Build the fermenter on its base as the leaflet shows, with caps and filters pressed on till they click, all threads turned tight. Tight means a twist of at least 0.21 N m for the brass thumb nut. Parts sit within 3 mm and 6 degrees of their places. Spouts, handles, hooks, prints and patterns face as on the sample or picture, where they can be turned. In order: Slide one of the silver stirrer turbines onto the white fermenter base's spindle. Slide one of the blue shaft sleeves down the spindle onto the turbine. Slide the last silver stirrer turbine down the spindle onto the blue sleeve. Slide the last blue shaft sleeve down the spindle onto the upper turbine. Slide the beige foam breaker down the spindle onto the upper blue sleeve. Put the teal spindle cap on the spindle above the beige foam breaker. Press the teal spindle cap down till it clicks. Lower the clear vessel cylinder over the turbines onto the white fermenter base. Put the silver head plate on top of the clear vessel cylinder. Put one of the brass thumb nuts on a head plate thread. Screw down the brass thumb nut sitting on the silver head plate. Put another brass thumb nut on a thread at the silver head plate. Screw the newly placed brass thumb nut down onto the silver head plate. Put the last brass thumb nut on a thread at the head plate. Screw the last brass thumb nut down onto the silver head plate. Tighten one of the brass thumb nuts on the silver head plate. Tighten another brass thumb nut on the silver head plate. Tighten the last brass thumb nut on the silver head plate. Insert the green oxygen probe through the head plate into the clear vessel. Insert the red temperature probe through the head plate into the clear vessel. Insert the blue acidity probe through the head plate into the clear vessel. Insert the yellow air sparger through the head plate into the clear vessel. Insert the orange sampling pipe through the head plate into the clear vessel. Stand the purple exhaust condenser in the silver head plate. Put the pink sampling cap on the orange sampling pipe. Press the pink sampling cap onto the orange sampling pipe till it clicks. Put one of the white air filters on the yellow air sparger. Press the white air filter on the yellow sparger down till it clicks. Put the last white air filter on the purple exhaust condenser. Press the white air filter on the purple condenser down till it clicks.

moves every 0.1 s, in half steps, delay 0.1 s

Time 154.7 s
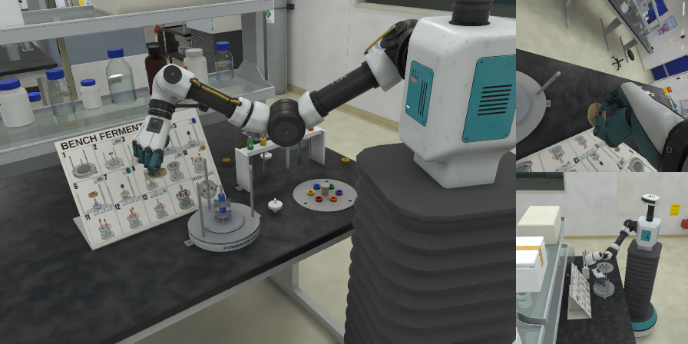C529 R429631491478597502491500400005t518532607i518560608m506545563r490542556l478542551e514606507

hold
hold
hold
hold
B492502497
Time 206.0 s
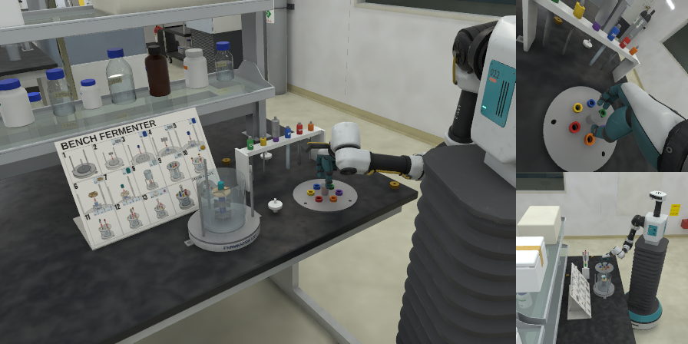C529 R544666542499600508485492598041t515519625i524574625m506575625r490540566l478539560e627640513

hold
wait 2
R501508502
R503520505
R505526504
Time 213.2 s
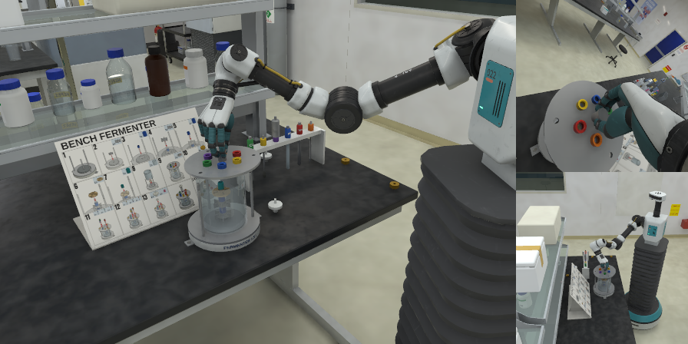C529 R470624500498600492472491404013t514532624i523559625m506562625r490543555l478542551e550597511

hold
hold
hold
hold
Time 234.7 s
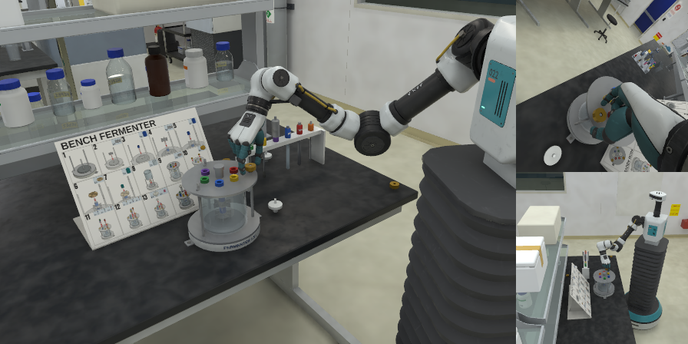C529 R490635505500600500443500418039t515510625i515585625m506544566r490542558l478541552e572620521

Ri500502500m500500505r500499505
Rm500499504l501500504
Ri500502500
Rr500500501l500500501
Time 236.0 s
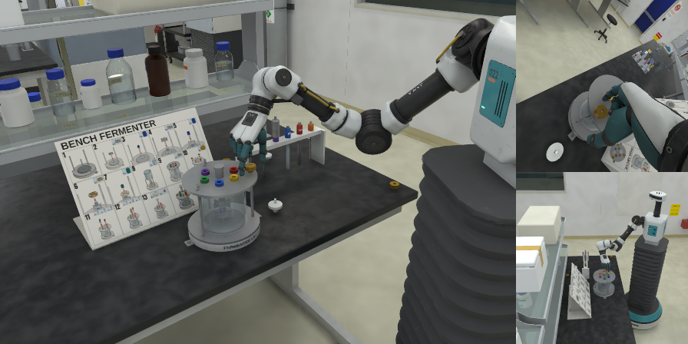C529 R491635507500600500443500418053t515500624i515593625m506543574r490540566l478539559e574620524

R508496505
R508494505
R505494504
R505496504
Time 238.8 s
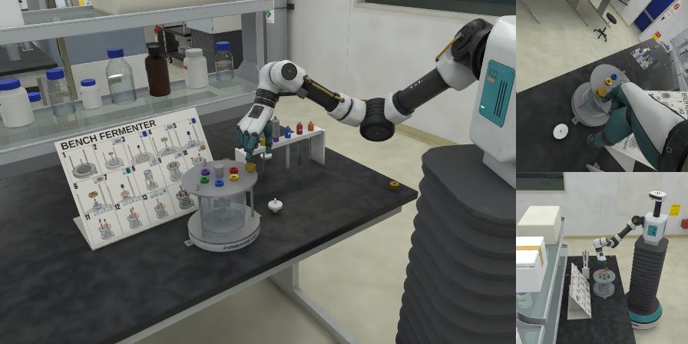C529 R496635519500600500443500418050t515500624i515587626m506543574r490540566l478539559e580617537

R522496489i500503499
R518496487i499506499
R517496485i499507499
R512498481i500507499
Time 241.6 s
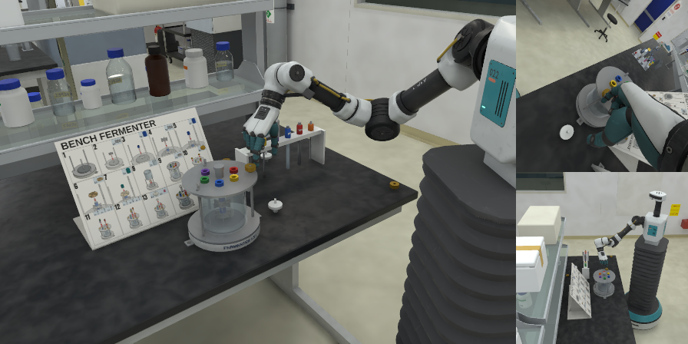C529 R500635517500600500443500418050t515500624i516588626m506543574r490540566l478539559e584618538

R508498479i499507499
R501496478
R496496479i499507499
R491496482i499508499
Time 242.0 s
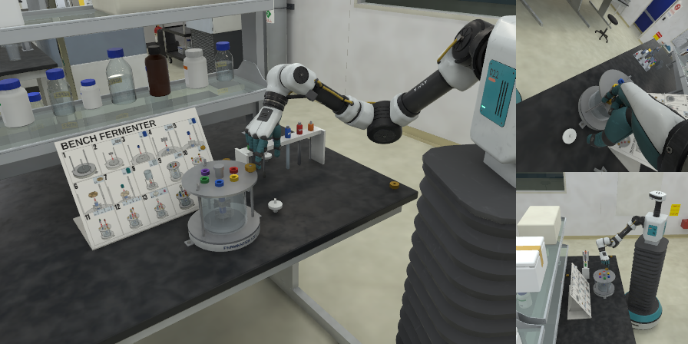C529 R501635514500600500443500418051t515500624i516589626m506543574r490540566l478539559e584620536

R486496485i499509499
R482496490
R478496495i498507499
R478496502
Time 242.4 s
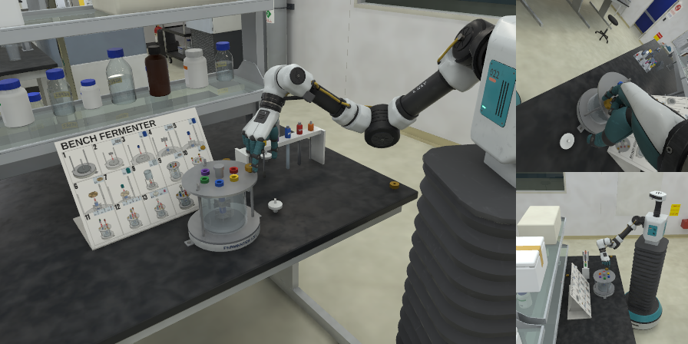C529 R498635511500600500444500417055t515500624i516597625m506543574r490540566l478539559e580620532

R478498506i497502499
R485498507i497498500
Ri497496500
Ri498494501
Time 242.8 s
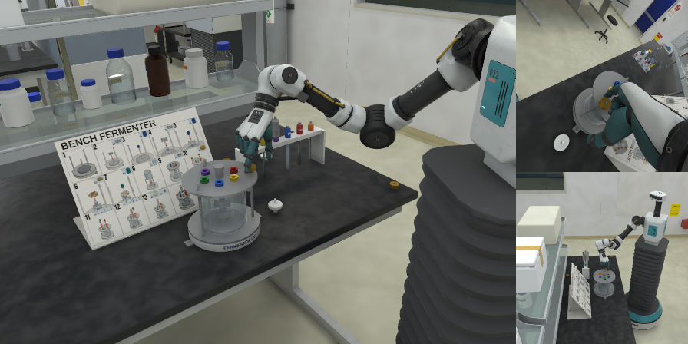C529 R495635512500600500444500417057t515500624i515600624m506543574r490540566l478539559e578620530

Ri499493501
Ri499492501
R499496505i499491502
R494496513i499490502
R491496520i500489502
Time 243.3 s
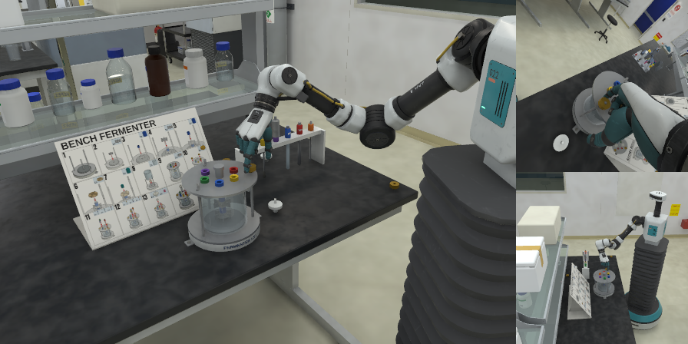C529 R494635512500600500444500417056t515500624i514599624m506543574r490540566l478539559e577619530

R493496523i500488502
R498498524i500487502
R506498522i501486501
R512498521i502487501
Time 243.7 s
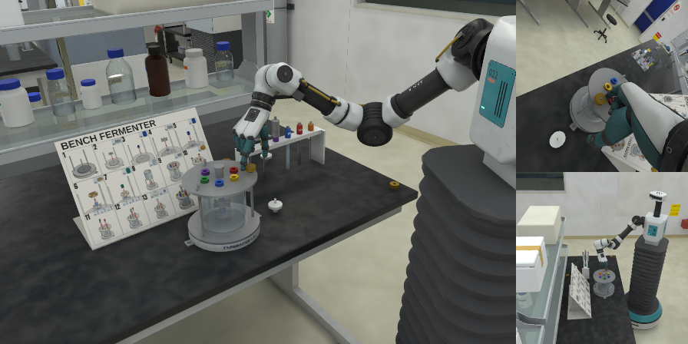C529 R492635516500600500443500418054t515500624i512596625m506543574r490540566l478539559e577617532

R518496515i503489501
R521496508i503494501
R522498501i502499501
R520498497i500507500
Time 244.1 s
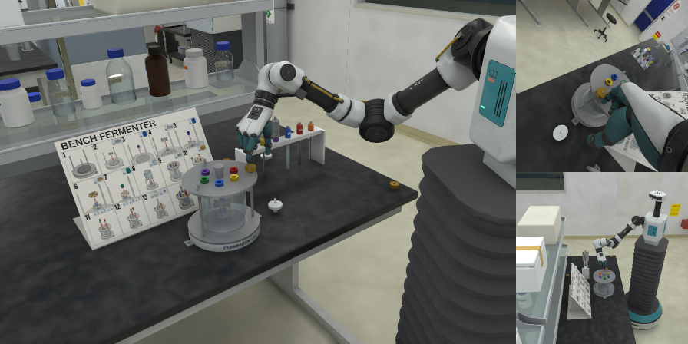C529 R495635519500600500443500418048t515500624i515584626m506543574r490540566l478539559e580617536

R520498495i500509499
R520496490i500509499
R518498484i500508499
R514496480i500507499
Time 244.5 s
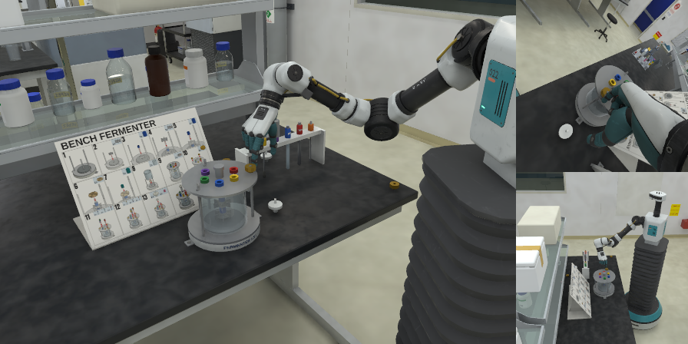C529 R499635518500600500443500418051t515500624i515589626m506543574r490540566l478539559e583618538

R510496478i500507499
R504496476i500508499
R500498477
R492498479i500509498
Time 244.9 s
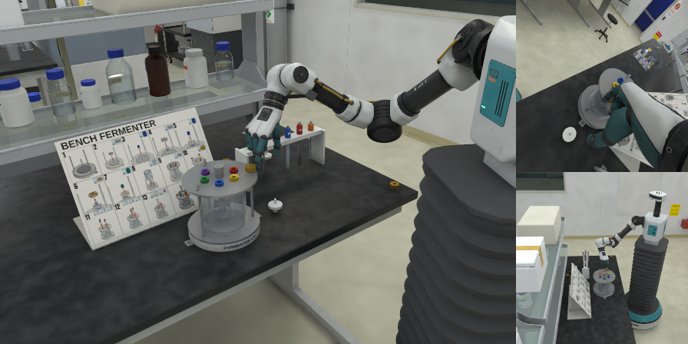C529 R501635515500600500443500418051t515500624i515590626m506543574r490540566l478539559e584619537

R487496482
R483496487
R480496494
R478498499
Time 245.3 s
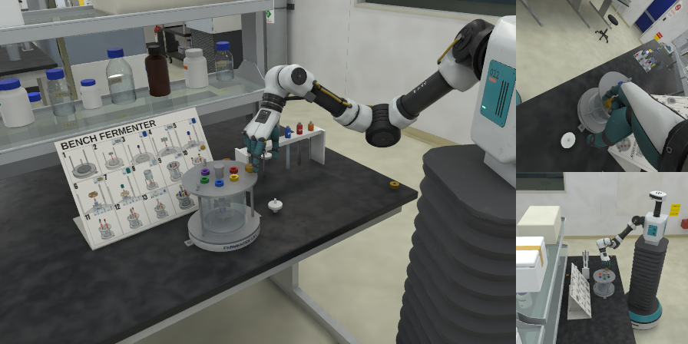C529 R499635512500600500443500418054t515500624i516595625m506543574r490540566l478539559e582620533

R479496504i498502499
R480496510i497499500
R481496514i497497501
R485498518i497495501
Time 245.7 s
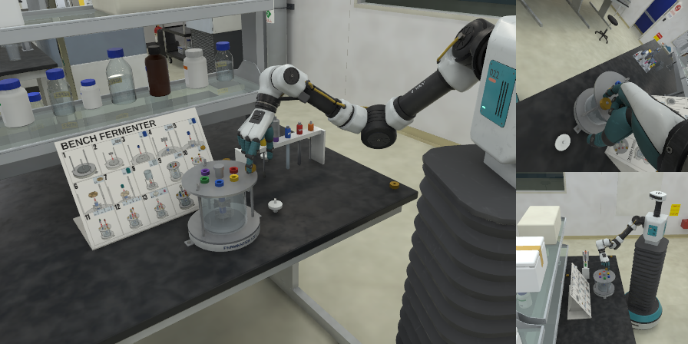C529 R495635512500600500444500417057t515500624i516601624m506543574r490540566l478539559e577619530

R491496520i497492501
R497496523i498490502
R504496521i499489502
R510498517i501489502
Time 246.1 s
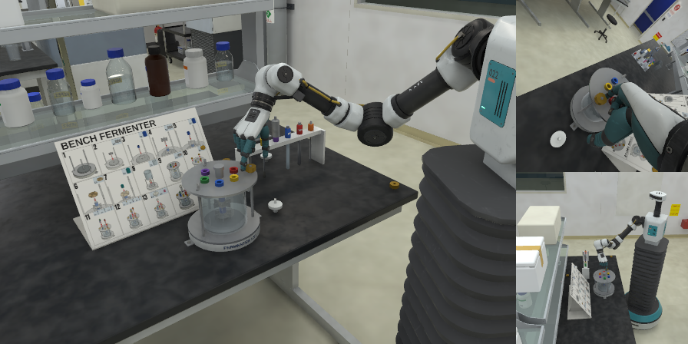C529 R493635516500600500443500418056t515500624i512599624m506543574r490540566l478539559e577618532

R516498514i502490502
R520498509i503491502
R524498504i504493501
R525498499i504496501
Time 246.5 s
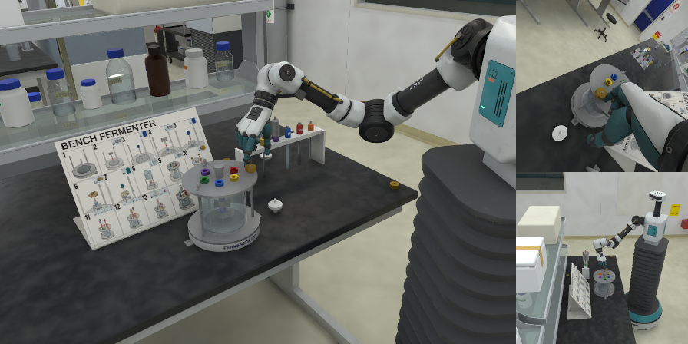C529 R495635519500600500443500418051t515500624i513589626m506543574r490540566l478539559e580617536

R524498493i503500500
R519496489i501504500
R518498487i499505499
R514498484i499506499
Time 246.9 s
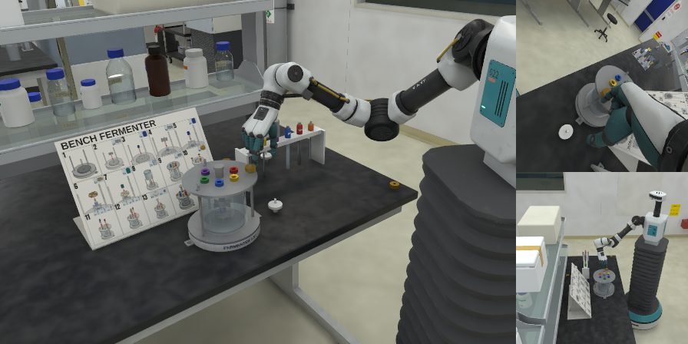C529 R499635518500600500443500418050t515500624i516587626m506543574r490540566l478539559e584618538

R511498479i499507499
R504496476i500507499
R500496477i500507499
R493496481i500508499
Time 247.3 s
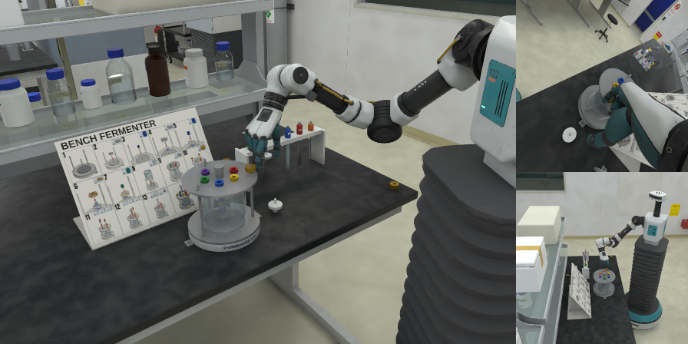C529 R501636514500600500443500418051t515500624i515590626m506543574r490540566l478539559e584620536

R488496484
R483496487i499507499
R480496491
R477496497i498506498
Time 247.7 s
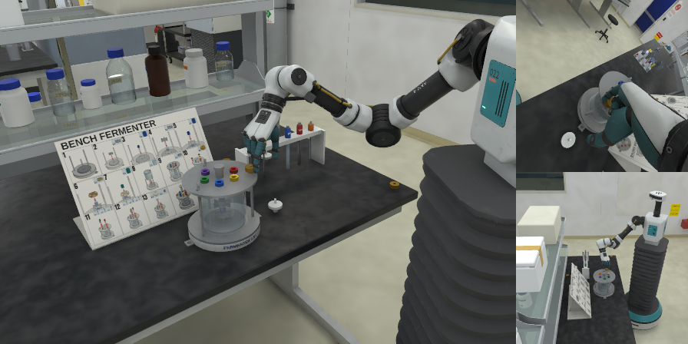C529 R499636511500600500444500417053t515500624i517594626m506543574r490540566l478539559e581621532

R477496505
R482498509i497501499
Ri497498500
Ri497495501
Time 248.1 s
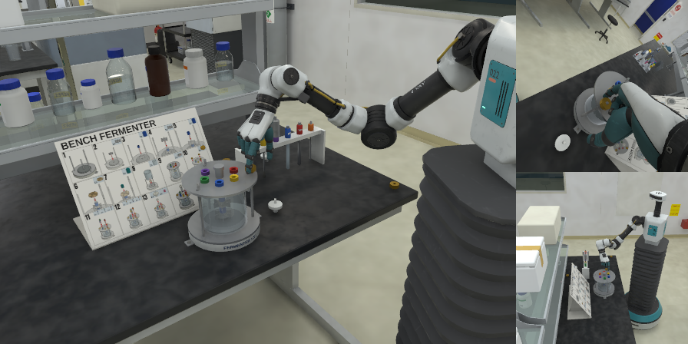C529 R495636512500600500444500417057t515500624i516601624m506543574r490540566l478539559e578620530

R501496502i498494501
Ri498492502
Ri499491502
R496496509i499490502
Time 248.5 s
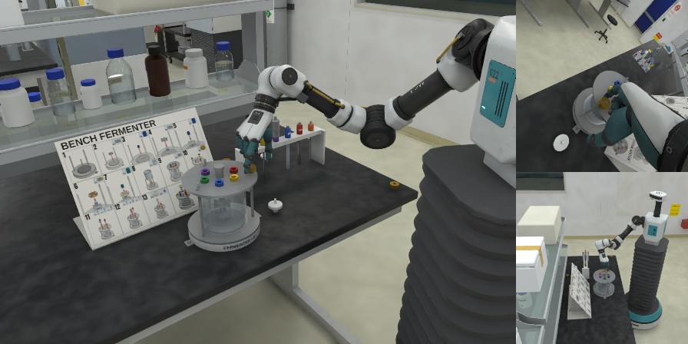C529 R495636512500600500444500417056t515500624i514600624m506543574r490540566l478539559e578620530

R492498517i499489501
R490498522i499488501
R496498524i500487501
R503496524i501487502
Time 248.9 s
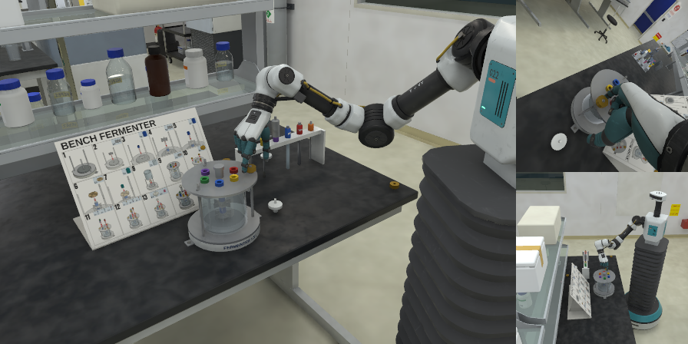C529 R493636514500600500443500418055t515500624i513597624m506543574r490540566l478539559e577618531

R509496523i502488502
R515496517i503489502
R520498509
R521498504i503496501
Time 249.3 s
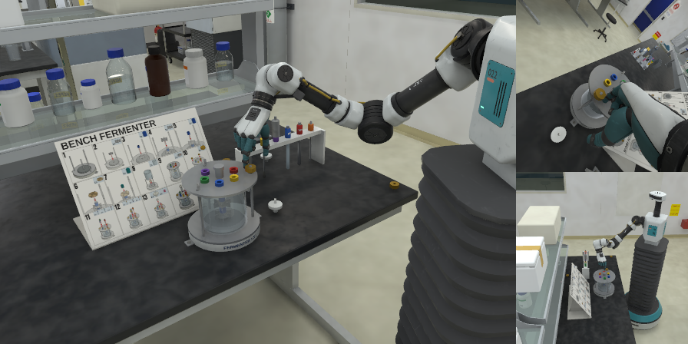C529 R493635518500600500443500418050t515500624i513588626m506543574r490540566l478539559e578617534

R522498501i502502500
R520498497i500507499
R519498493i499508499
R518496487i499509499
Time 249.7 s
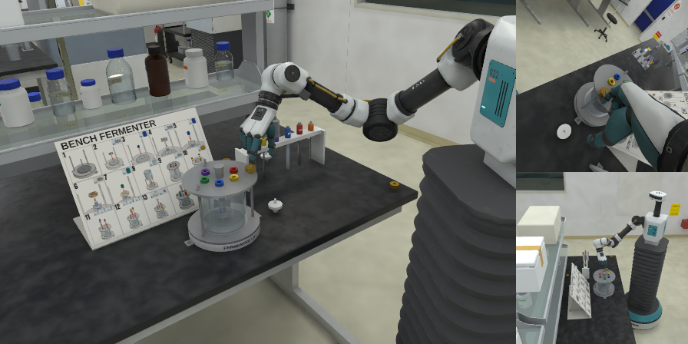C529 R498636519500600500443500418050t515500624i515587626m506543574r490540566l478539559e583618538

R517496482i500508499
R514496480i500508499
R507498477i501508499
R502496476i501508499
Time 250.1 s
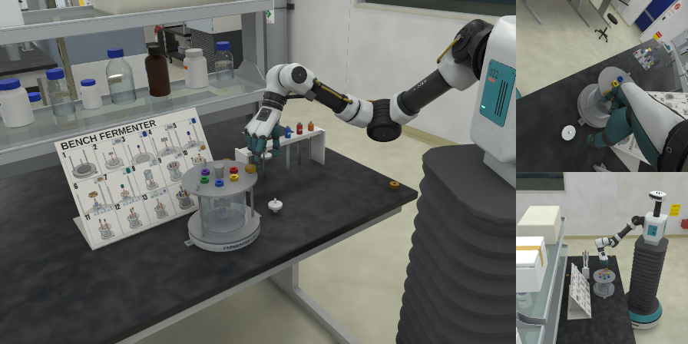C529 R501636516500600500443500418051t515500624i514590626m506543574r490540566l478539559e585619538

R495496477i501509498
R489496481i500509498
R486498485
R482498490i498506499
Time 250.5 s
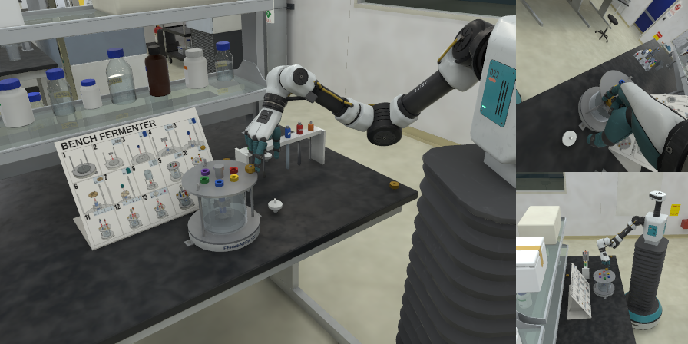C529 R500636513500600500443500418053t515500624i517594625m506543574r490540566l478539559e583620535

R480498494
R479496501i498502499
R480496505i497500500
R481496511i497497500
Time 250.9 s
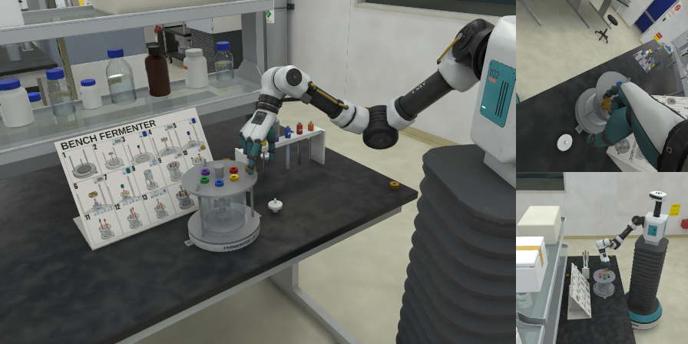C529 R496636511500600500444500417056t515500624i516600624m506543574r490540566l478539559e579620530

R485496514i497495501
R491498512i498493501
Ri499492501
Ri499491502
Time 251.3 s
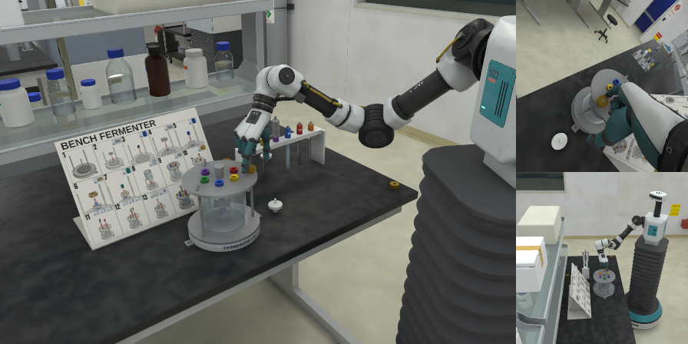C529 R493636513500600500443500418056t515500624i514600624m506543574r490540566l478539559e577619530

Ri500490502
R505496501i501489502
Ri501489502
Ri502488502
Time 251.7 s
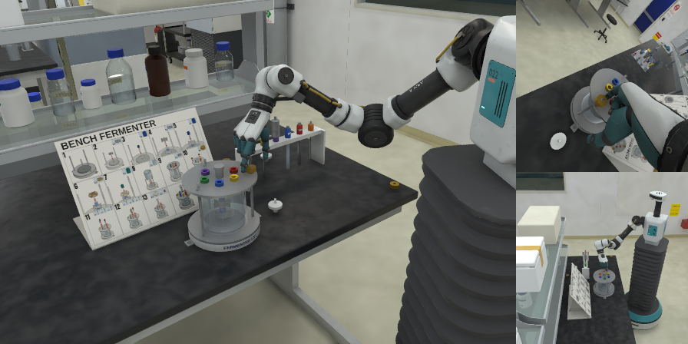C529 R493636513500600500443500418055t515500624i513598625m506543574r490540566l478539559e577619530

R505498509
R504498514i502487501
R505498520
R508498521i502486501
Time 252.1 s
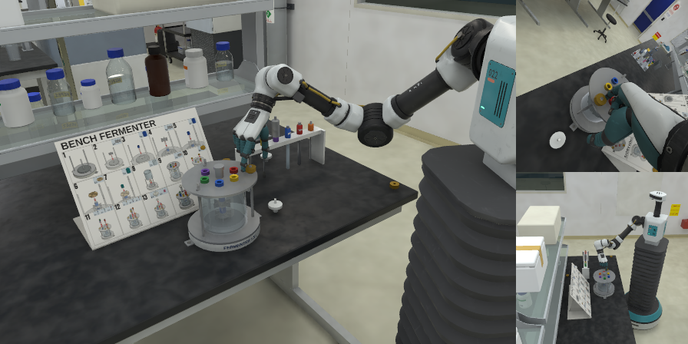C529 R492636515500600500443500418054t515500624i513595625m506543574r490540566l478539559e577618531

R514498519i503487501
R517498513i504490501
R520498506
R522498501i502500501
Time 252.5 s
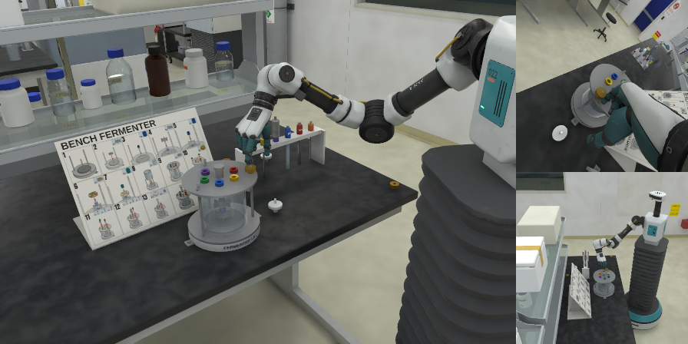C529 R495636519500600500443500418048t515500624i516583626m506543574r490540566l478539559e579617535

R521498499i499508500
R520496495i499510500
R520496490i499510499
R518496484i499509499
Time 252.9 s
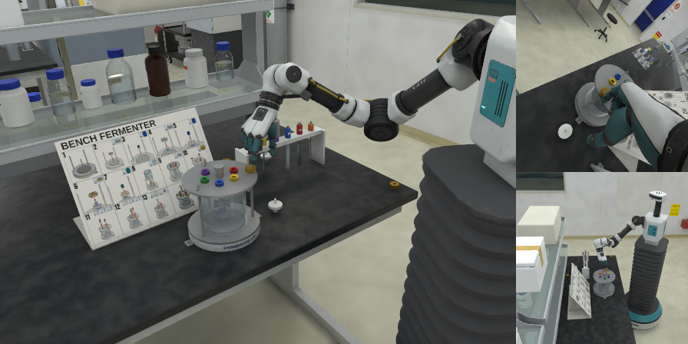C529 R498636518500600500443500418051t515500624i515588626m506543574r490540566l478539559e582618537

R515498479i499508498
R510498478
R504498476i500508498
R499496475i501510499
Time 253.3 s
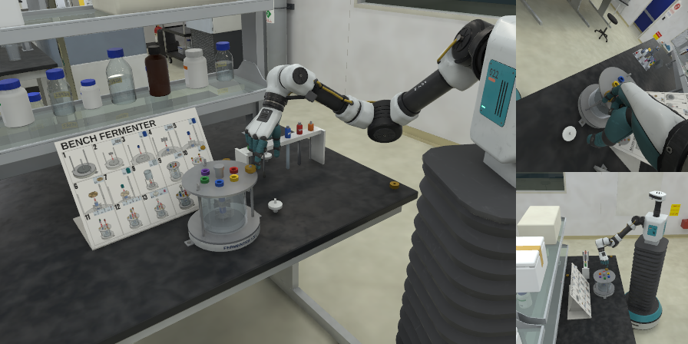C529 R501636516500600500443500418051t515500624i514589626m506543574r490540566l478539559e585619538

R493496476
R488496479i501513498
R482496485i500512498
R478498490i499512497
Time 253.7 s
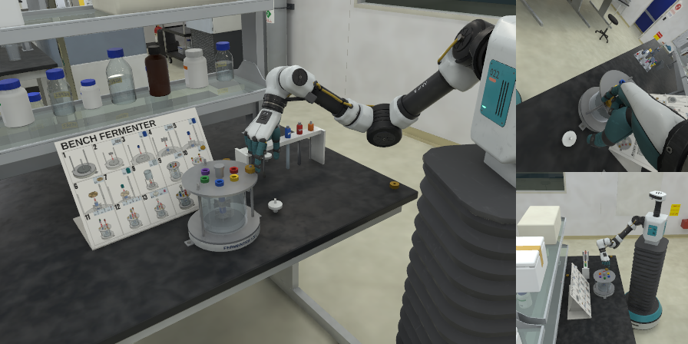C529 R500636512501600500443500418052t515500624i517592626m506543574r490540566l478539559e582621533

R479492492
R487480494
R494470494i497505499
R500464493i498495501
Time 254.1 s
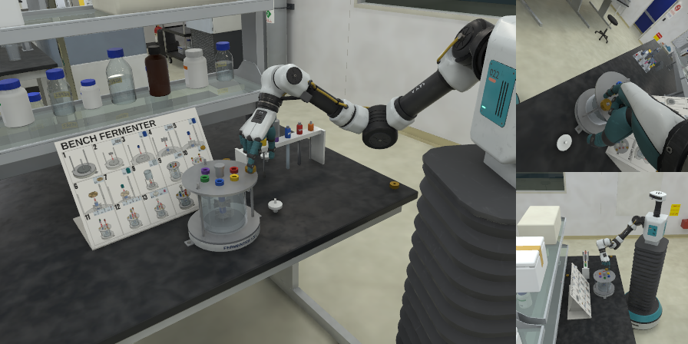C529 R497633511500600500443500418058t515500624i515602623m506543574r490540566l478539559e579620531

R504462491i499492502
R504462491i500492501
R505470492i501496501
hold
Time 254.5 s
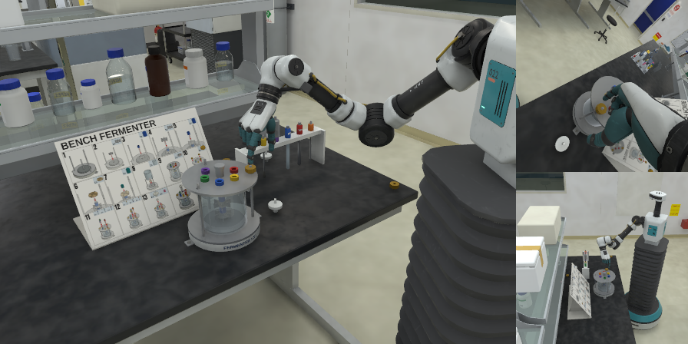C529 R497627510500600500443500418053t515500624i515594625m506543574r490540566l478539559e577618531

hold
hold
R502484496t500506500i500494500
R504472495t500512500i500488500
R504460495t500512500i500488500
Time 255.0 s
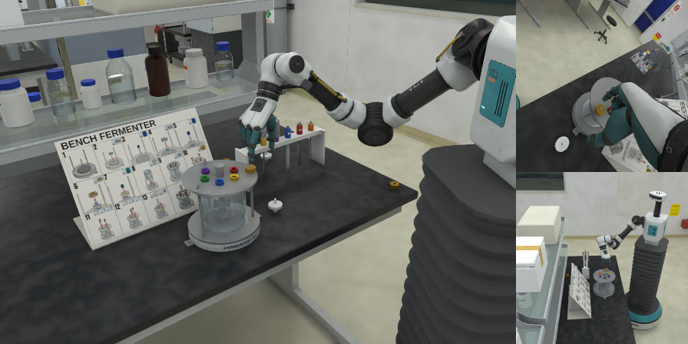C529 R497625510500600500443500418048t515503624i515590626m506543574r490540566l478539559e576617531

R506458494t500511500i500489500
R507460496t500504500i500496500
R505468497i500496500
R503480498t500502500
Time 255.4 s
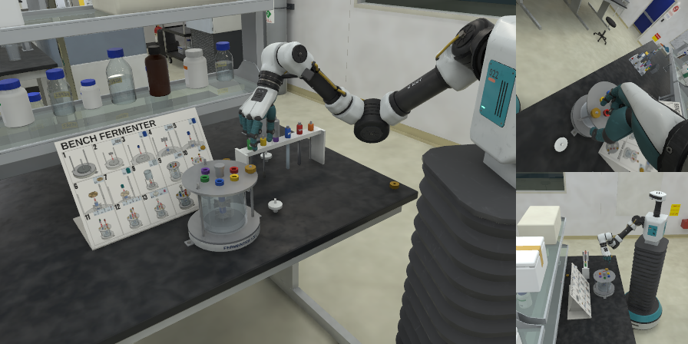C529 R498618509500600500443500418031t515514624i515578626m506543574r490540566l478539559e574615532

Rt500504499i500494499
Rt500502500i500499500
Ri500501500
hold
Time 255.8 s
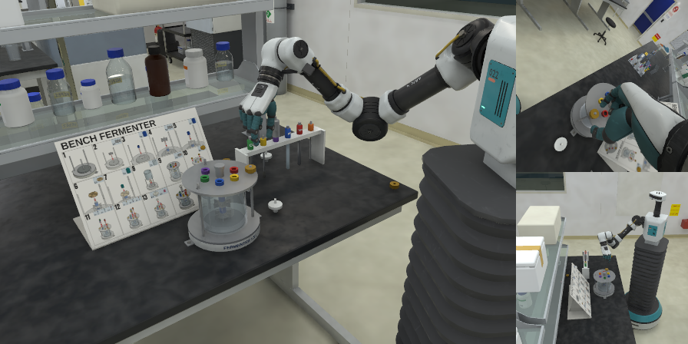C529 R498617509500600500443500418028t515517624i515576625m506543574r490540566l478539559e573615532

B501501500
B505502498
B510505496
B515507494
R496500493500500500500 B521510493
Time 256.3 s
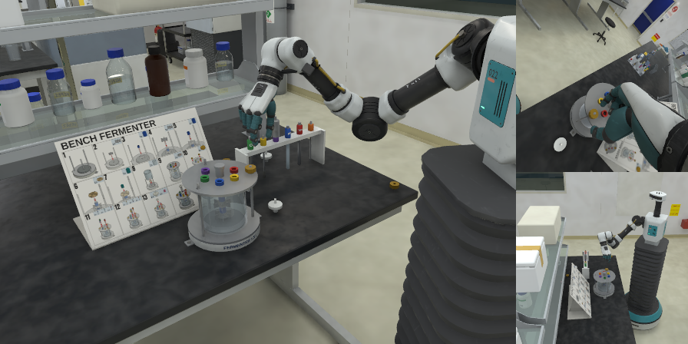C529 R497616509500600500442500418028t515517624i515577625m506543574r490540566l478539559e571615530

B526512491
B530515489
B534516487
B538518486
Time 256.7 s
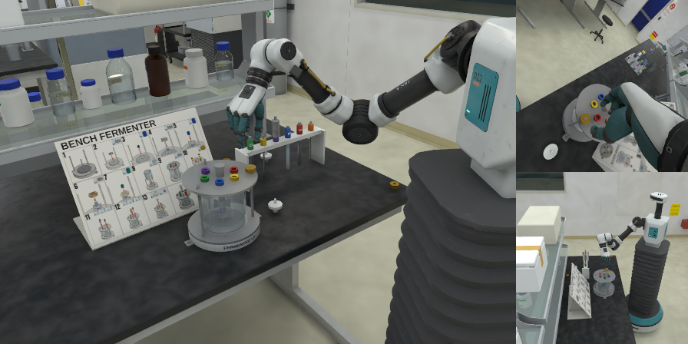C529 R487617505500600500440500420028t515517624i515577625m506543574r490540566l478539559e561615525

B542520485
B544521484
B547522483
R499498498 B549523482
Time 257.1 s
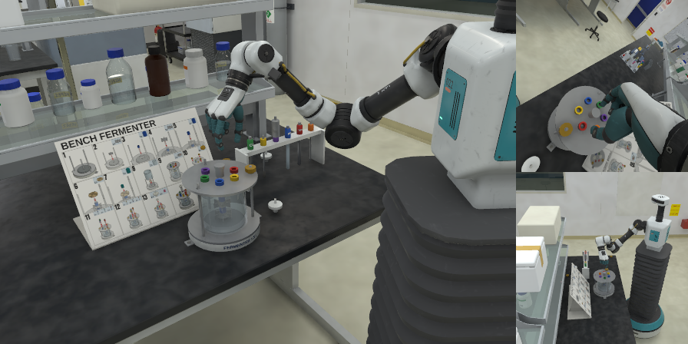C529 R475617503500600500437500422028t515517624i515577625m506543574r490540566l478539559e551615520

B551523482
B551524481
B551524481
B551524481
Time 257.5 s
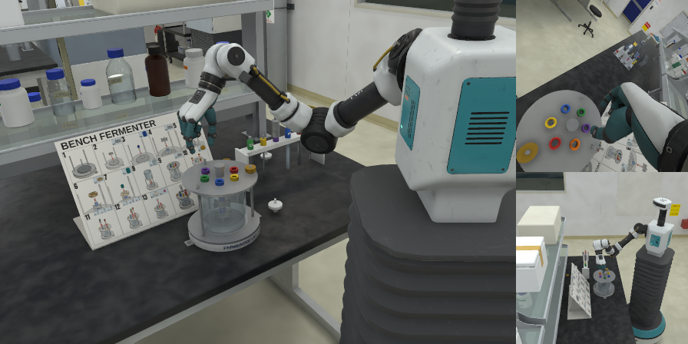C529 R455617499500600500432500426028t515517624i515577625m506543574r490540566l478539559e531615511

B550523482
B548523483
B546522484
B544520484
